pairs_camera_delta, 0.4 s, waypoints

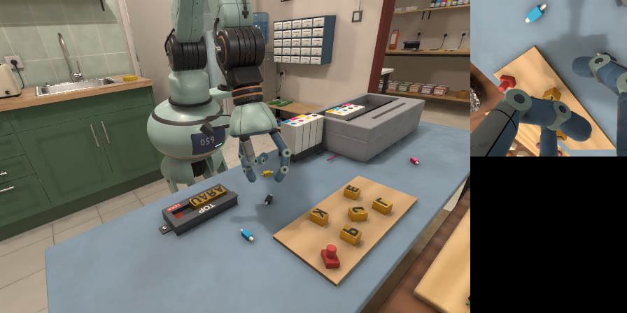R 52 43 492, 17 97 15, 52 -22 82, 48, tips 0 28 102, 29 17 147, -29 17 147. Base. Camera 371, -7 -89 -45

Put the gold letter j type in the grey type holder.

position x=+145 y=+7 z=-25 rotation rx=+10.3 ry=-25.5 rz=-4.1 grip=+1 thumb thumb_x=+0 thumb_y=+0 thumb_z=-1 index index_x=+0 index_y=+0 index_z=+0 middle middle_x=+0 middle_y=+0 middle_z=-1 | base forward=+0 left=+0 turn_left=+0.0
